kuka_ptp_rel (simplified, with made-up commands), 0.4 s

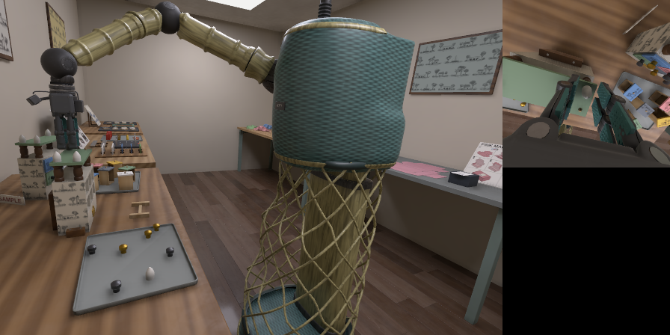R joints 118 24 38 84 -56 -58 40, 860 -185 234, 0 -1 -100, -3 -100 1, 34. Torso joints 804. Base. Camera 719 800 394, -45 -86 -25, -89 45 6

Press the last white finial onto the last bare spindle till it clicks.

PTP_REL {A1 2.91, A2 -0.37, A3 1.19, A4 1.33, A5 1.12, A6 -2.39, A7 1.20}
